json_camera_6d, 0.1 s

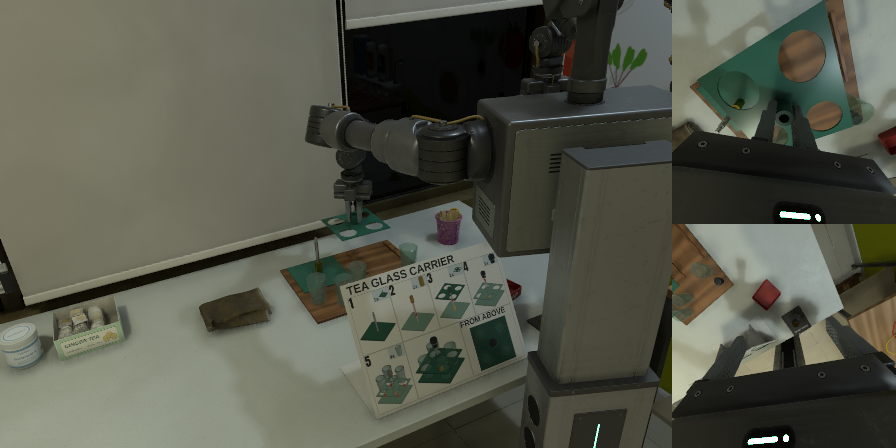R 522 -246 1365, 7 89 44, 100 -9 3, 110. L 58 -19 1685, 7 89 44, 96 6 -27, 21. Base. Camera 913, -7 -89 -44
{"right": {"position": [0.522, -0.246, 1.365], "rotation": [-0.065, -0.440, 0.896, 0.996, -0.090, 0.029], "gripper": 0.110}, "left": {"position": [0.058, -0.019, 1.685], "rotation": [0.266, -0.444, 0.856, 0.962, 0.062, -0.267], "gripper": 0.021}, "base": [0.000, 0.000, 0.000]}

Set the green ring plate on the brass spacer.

{"right": {"position": [0.522, -0.247, 1.365], "rotation": [-0.065, -0.440, 0.896, 0.995, -0.090, 0.028], "gripper": 0.110}, "left": {"position": [0.007, -0.011, 1.663], "rotation": [0.266, -0.442, 0.857, 0.962, 0.061, -0.267], "gripper": 0.000}, "base": [0.000, 0.000, 0.000]}
